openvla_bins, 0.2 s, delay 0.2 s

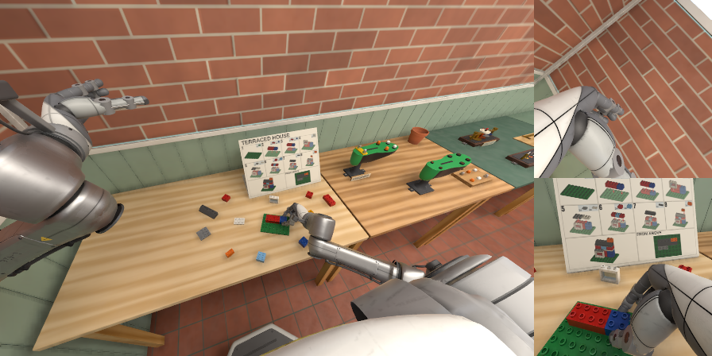R 79 186 813, -57 51 65, 18 -69 70, 15, tips 15 27 134, 17 68 135, 7 49 67, -11 47 60. L -300 -172 358, 41 -65 64, 91 29 -29, 104, tips 9 10 133, 25 -112 135, 6 -113 135, -11 -113 131. Camera 724, 0 -72 -69

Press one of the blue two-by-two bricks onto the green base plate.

128 126 127 128 128 128 39 128 128 128 128 129 128 128 128 128 128 128 128 128 128 128 128 128 128 255 128 128 128 128 128 128 128 128 128 128 128 128
